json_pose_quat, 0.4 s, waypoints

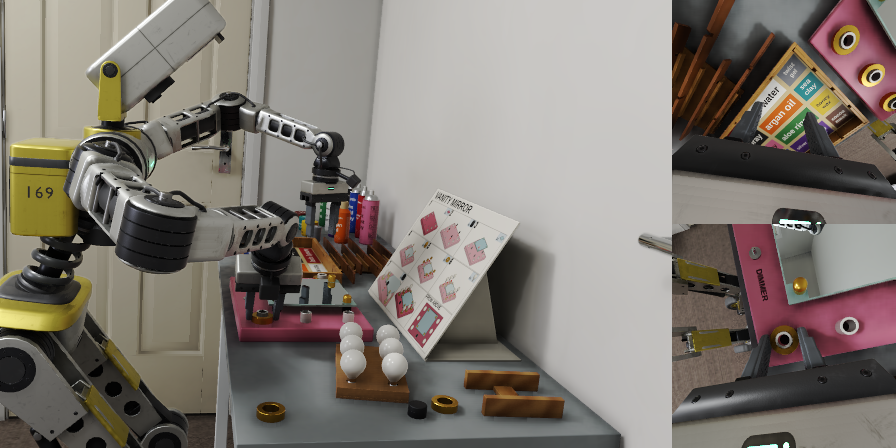R 327 -169 46, 0 48 -88, 100 0 0, 38. L 499 229 122, 0 0 -100, -88 -47 0, 58. Base. Camera 205 -1303 430, 21 96 -18, 98 -19 8
{"right": {"position": [0.327, -0.169, 0.046], "rotation": [0.176, -0.685, -0.685, -0.173], "gripper": 0.038}, "left": {"position": [0.499, 0.229, 0.122], "rotation": [0.000, -0.857, 0.515, 0.002], "gripper": 0.058}, "base": [0.000, 0.000, 0.000]}

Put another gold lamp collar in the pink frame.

{"right": {"position": [0.327, -0.169, 0.045], "gripper": 0.048}}
